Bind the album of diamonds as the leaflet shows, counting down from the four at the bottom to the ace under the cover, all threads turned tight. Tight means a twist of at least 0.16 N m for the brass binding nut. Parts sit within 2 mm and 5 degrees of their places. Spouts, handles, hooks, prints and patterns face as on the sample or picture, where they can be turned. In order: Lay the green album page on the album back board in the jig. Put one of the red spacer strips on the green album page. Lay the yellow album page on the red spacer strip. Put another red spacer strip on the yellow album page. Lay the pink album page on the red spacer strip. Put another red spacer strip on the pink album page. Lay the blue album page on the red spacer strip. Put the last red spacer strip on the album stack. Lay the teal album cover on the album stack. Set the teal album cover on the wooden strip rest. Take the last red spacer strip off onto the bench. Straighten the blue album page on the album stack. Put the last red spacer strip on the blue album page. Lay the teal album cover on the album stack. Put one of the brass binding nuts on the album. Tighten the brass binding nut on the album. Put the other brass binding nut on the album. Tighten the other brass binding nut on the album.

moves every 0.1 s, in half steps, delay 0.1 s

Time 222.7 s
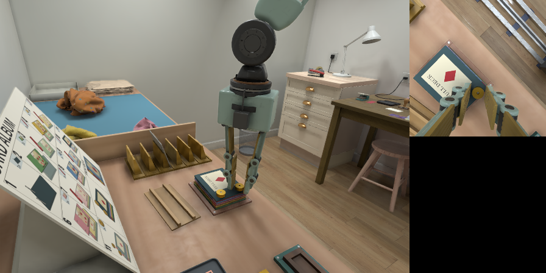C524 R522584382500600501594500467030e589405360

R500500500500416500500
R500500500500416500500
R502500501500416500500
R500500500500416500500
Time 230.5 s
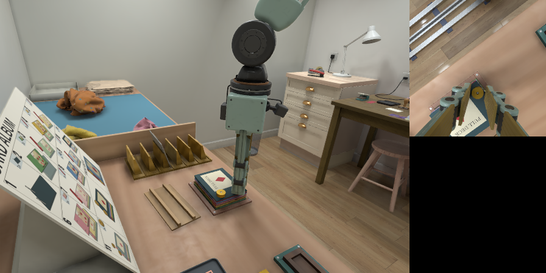C524 R522584382500600500487500401030e590405360

R498500499500416500500
R500500500500416500500
R500500500500416500500
R500500500500416500500
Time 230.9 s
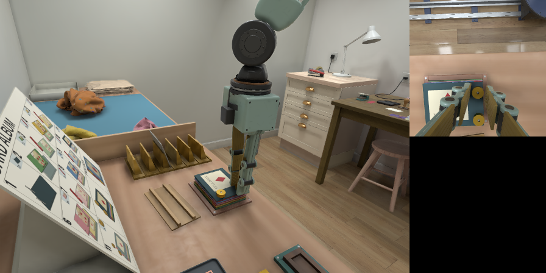C524 R522584382500600500539500408030e589405360

R500500500500416500500
R500500500500416500500
R500500500500418500500
R500500500500416500500
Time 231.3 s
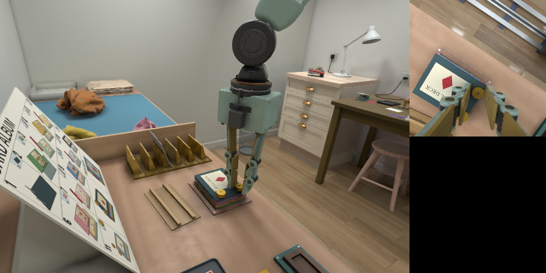C524 R522584382500600500584500446030e590405360

R500500500500416500500
R500500500500416500500
R500500500500416500500
R500500500500416500500
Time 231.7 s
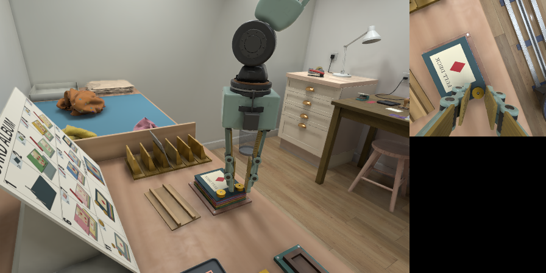C524 R522584382500600500600500504030e590405360

R500500500500416500500
R500500500500432500500
R500500500500464500500
hold
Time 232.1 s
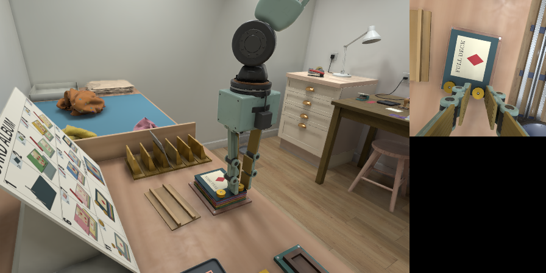C524 R522584382500600500582500557030e590405360

R500500500500500500500
R500500500500500500487
hold
hold
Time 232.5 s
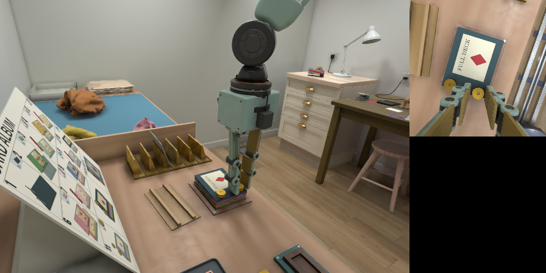C524 R522584382500600500579500561028e589405360

hold
hold
hold
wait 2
R500500500500534500500
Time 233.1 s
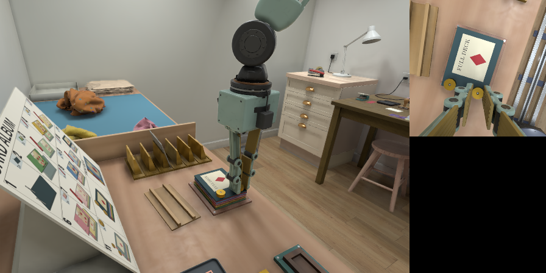C524 R522584382500600500579500561021e590405360

R500500500500570500500
R500502500500586500500
R500502500500586500500
R500502500500586500500
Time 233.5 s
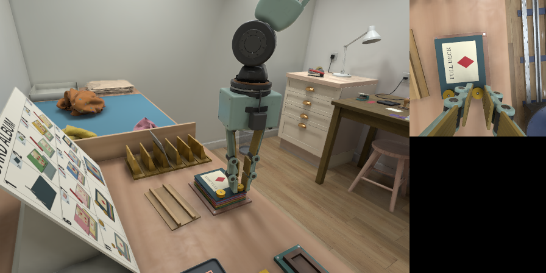C524 R522584382500600500599500511021e589405360

R500502500500588500500
R500502500500588500500
R500502500500588500500
R500502500500586500500
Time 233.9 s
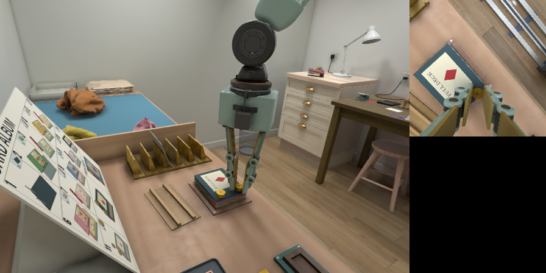C524 R522584382500600500590500457021e589405360

R500502500500586500500
R500502500500586500500
R500502500500588500500
R500502500500588500500
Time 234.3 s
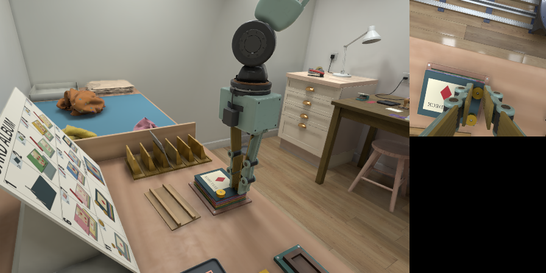C524 R522584382500600500549500413021e589405360

R500502500500588500500
R500502500500588500500
R500502500500586500500
R500502500500586500500
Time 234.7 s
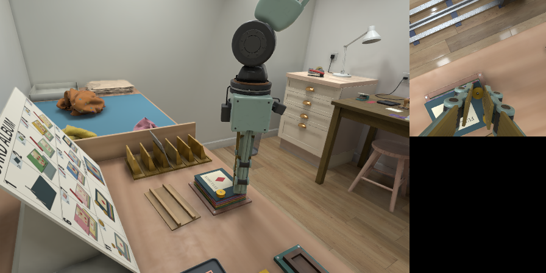C524 R522584382500600500488500401021e589405360

R500502500500588500500
R500502500500588500500
R500502500500586500500
R500502500500586500500
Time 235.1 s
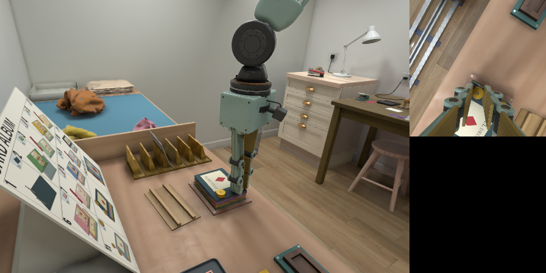C524 R522584382500600500432500427021e589405360

R500502500500588500500
R500502500500588500500
R500502500500586500500
R500502500500586500500
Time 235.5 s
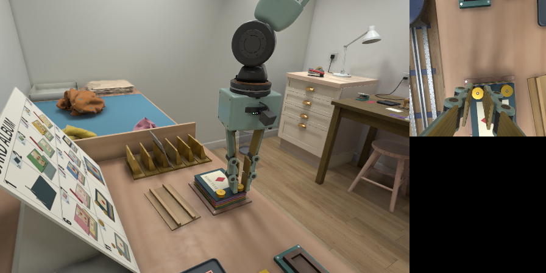C524 R522584382500600500402500480021e589405360

R500502500500588500500
R500502500500588500500
R500502500500588500500
R500502500500588500500
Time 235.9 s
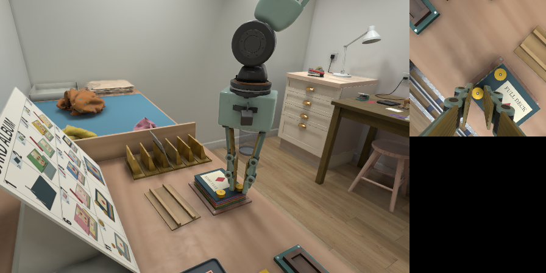C524 R522584382500600500409500541021e589405360

R500502500500586500500
R500502500500586500500
R500502500500588500500
R500502500500588500500
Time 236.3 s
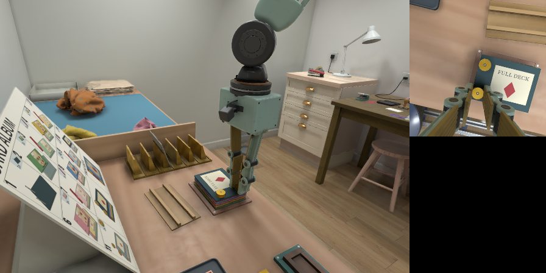C524 R522584382500600500451500587021e589405360

R500502500500586500500
R500502500500584500510
R500502500500560500509
hold
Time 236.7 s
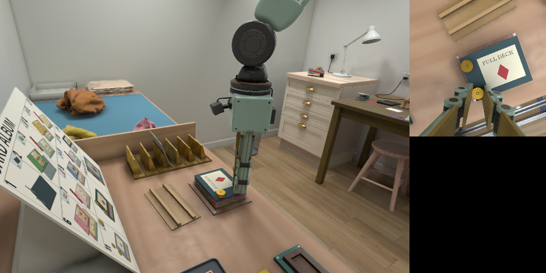C524 R522584382500600500509500600022e589405360

hold
hold
R500500500500472500500
R500500500500440500500
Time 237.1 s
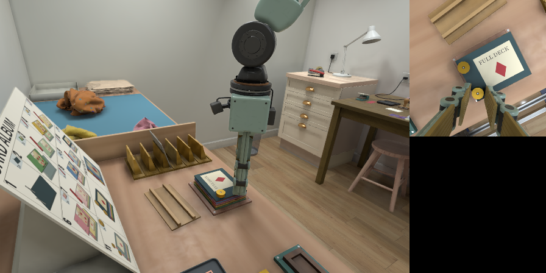C524 R522585382500600500513500599030e589405360

R500500500500420500500
R500498500500416500500
R500498500500416500500
R500500500500416500500
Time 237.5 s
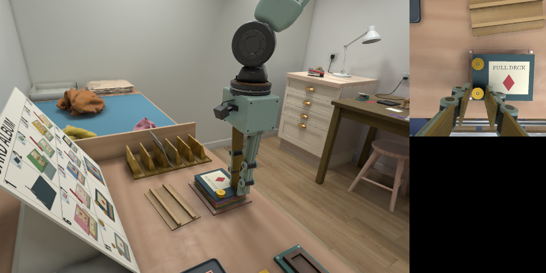C524 R522584382500600500458500591030e589405360

R500500500500416500500
R500500500500416500500
R500500500500416500500
R500500500500416500500
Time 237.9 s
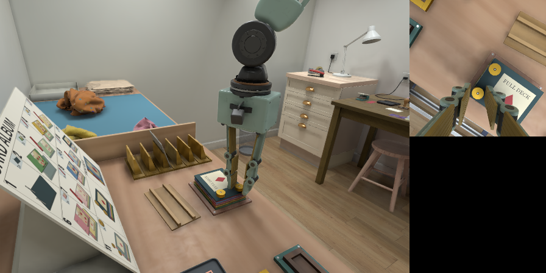C524 R522584382500600500414500551030e589405360

R500500500500416500500
R500500500500416500500
R500500500500416500500
R500500500500416500500
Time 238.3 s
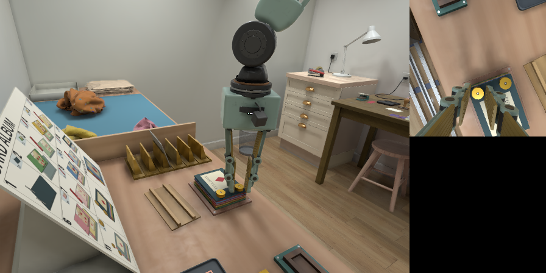C524 R522584382500600500400500492030e589405360

R500498500500416500500
R499500502500416500500
R500500500500416500500
R500500500500416500500
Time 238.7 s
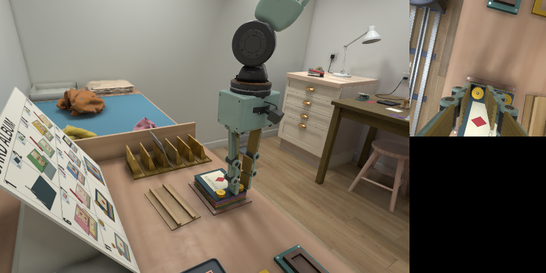C524 R522584382500600500422500437030e589405360

R500500500501416498500
R500500500501416498500
R500500500500416500500
R502500501500418500500
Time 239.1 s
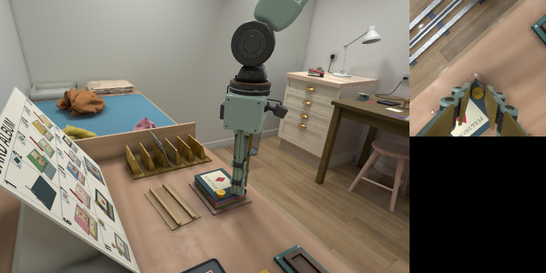C524 R522584382500600500479500402030e589405360

R502500501500418500500
R500500500500416500500
R500500500500416500500
R500500500500416500500
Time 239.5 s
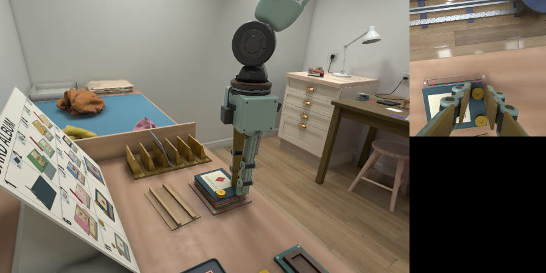C524 R522584382500600500531500405030e589405360

R498500499500416500500
R500500500500416500500
R500500500500416500500
R500500500500416500500
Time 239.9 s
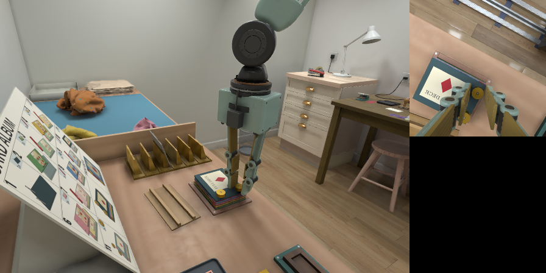C524 R522584382500600500579500439030e589405360

R500498500500416500500
R500500500500416500500
R500500500500416500500
R500500500500416500500
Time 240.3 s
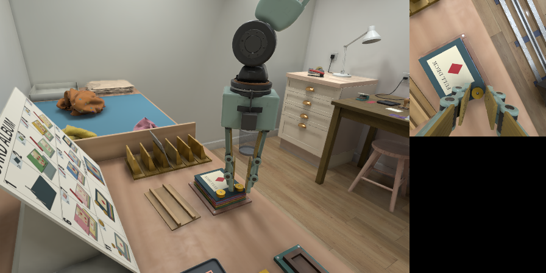C524 R522584382500600500600500495030e589405360

R500500500500416500500
R500500500500416500500
R500500500500432500500
R500500500500462500500
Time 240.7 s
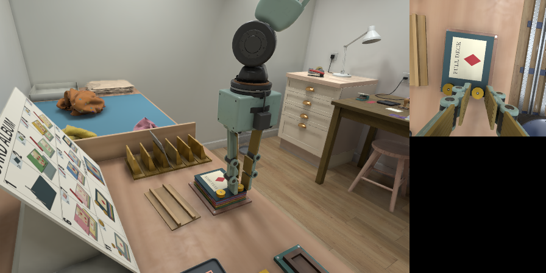C524 R522584382500600500583500556030e589405360

hold
hold
R500498500500502500487
hold
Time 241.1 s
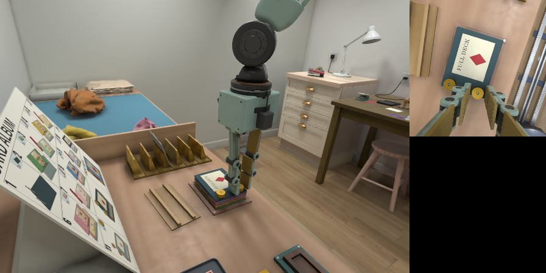C524 R522584382500600500580500561030e589405360

R500500500
hold
hold
hold
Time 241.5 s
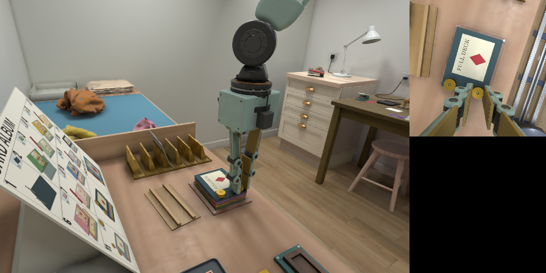C524 R522584382500600500580500560021e590405360

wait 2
R500502500500534500500
R500502500500568500500
R500504500500586500500
R500504500500588500500
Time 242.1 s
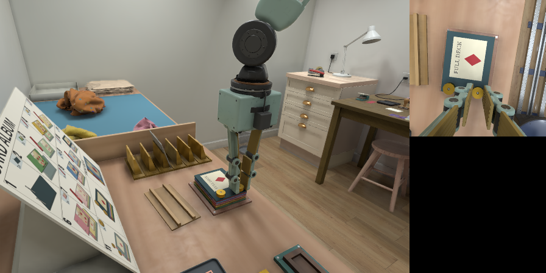C524 R522584382500600500594500534021e589405360

R500504500500588500500
R500504500500588500500
R500504500500588500500
R500504500500588500500
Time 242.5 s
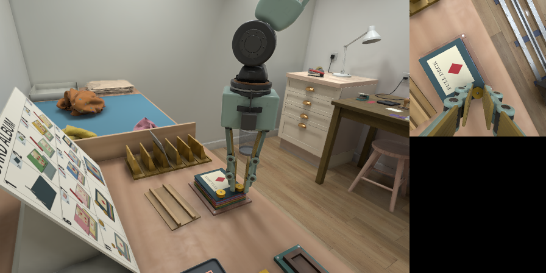C524 R522584382500600500598500480021e589405360

R500504500500588500500
R500504500500588500500
R500504500500588500500
R500504500500588500500
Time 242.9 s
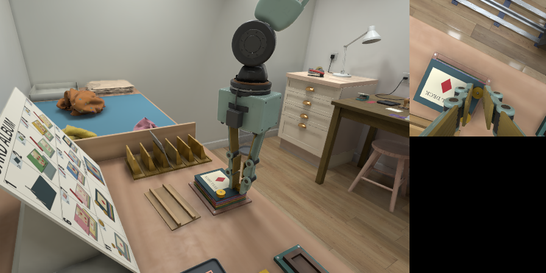C524 R522584382500600500567500426021e589405360

R500504500500588500500
R500504500500588500500
R500504500500588500500
R500504500500588500500
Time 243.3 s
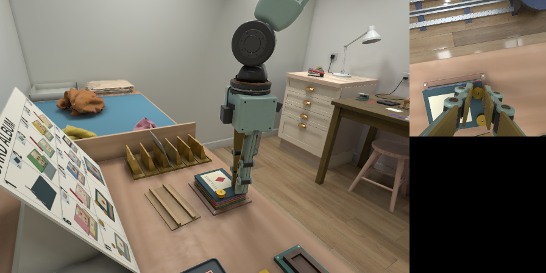C524 R522584382500600500512500401021e589405360

R500504500500588500500
R500504500500588500500
R500504500500588500500
R500504500500588500500
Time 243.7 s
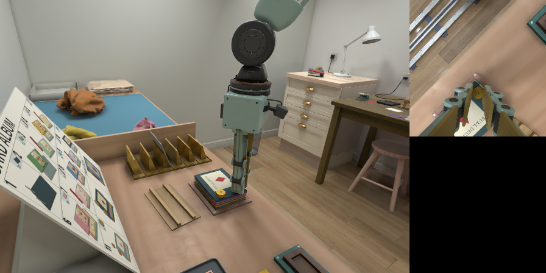C524 R522584382500600500452500412021e589405360

R500504500500588500500
R500504500500590500500
R500504500500590500500
R500504500500588500500
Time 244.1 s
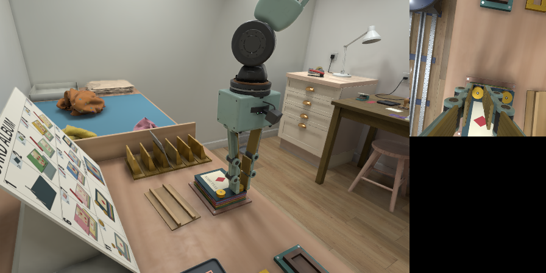C524 R522584382500600500410500457021e589405360

R500504500500588500500
R500504500500588500500
R500504500500590500500
R500504500500590500500
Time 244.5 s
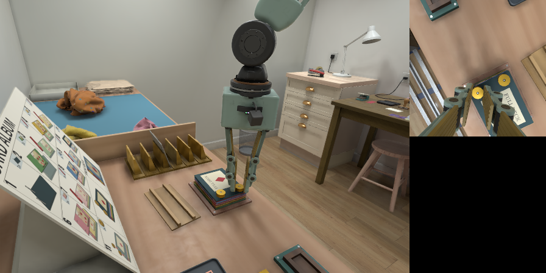C524 R522584382500600500403500526021e589405360

R500504500500588500500
R500504500500588500500
R500504500500590500500
R500502500500592500500
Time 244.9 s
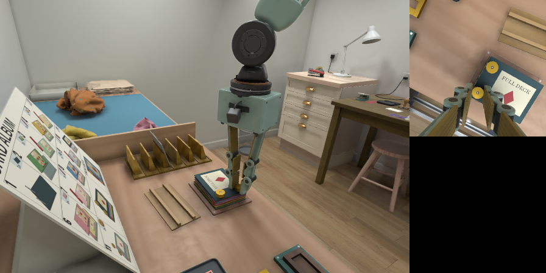C524 R522584382500600500430500572022e589405360

R500502500500590500500
R500502500500590500500
R500502500500586500510
R500500500500560500508
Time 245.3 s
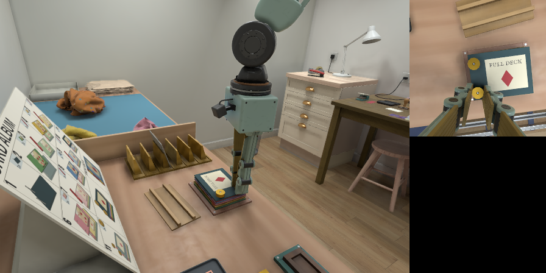C524 R522585382500600500487500599022e589405360

R500500500500528500500
hold
hold
R500500500500474500500
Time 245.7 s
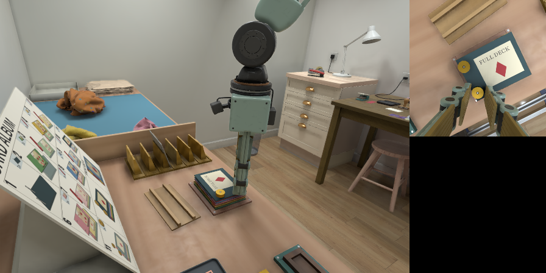C524 R522585382500600500513500599030e589405360

R500500500500440500500
R500500500500420500500
R500500500500416500500
R500500500500416500500
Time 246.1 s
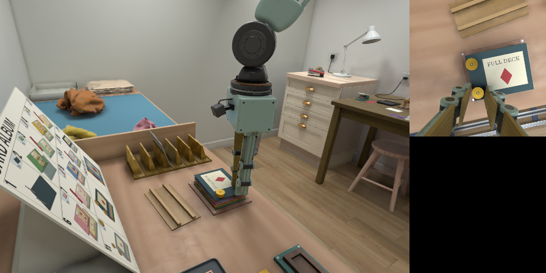C524 R522585382500600500472500596030e589405360

R500500500500416500500
R500500500500416500500
R500500500500416500500
R500500500500416500500
